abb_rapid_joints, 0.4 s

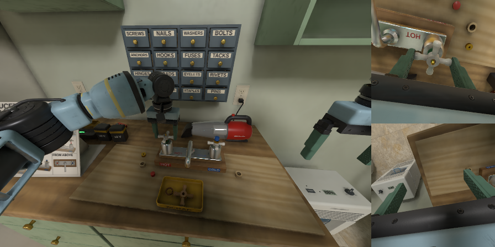R joints 140 58 -88 109 -68 108 -126, 425 -302 244, -1 0 -100, 0 100 0, 110. L joints 121 25 -85 77 94 -99 52, 574 140 142, 1 1 -100, 2 100 1, 67. Torso joints 433. Base. Head 7 32. Camera 188 11 455, 84 11 -54, 12 -99 0
T_ROB_R: MoveAbsJ [139.8,58.4,-88.1,108.9,-68.0,108.2,-125.9], vmax, fine, tool0;
T_ROB_R: g_MoveTo 110.0;
T_ROB_L: MoveAbsJ [120.9,24.8,-85.3,77.5,94.3,-99.1,52.1], vmax, fine, tool0;
T_ROB_L: g_MoveTo 67.0;
Set_torso [433.4];
Set_base [0.0,0.0,0.0];
Set_head [7.2,32.5];

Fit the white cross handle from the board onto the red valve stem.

T_ROB_L: MoveAbsJ [119.9,25.0,-85.6,78.0,93.6,-98.2,52.3], vmax, fine, tool0;
T_ROB_L: g_MoveTo 59.2;
Set_base [0.0,-0.2,0.0];
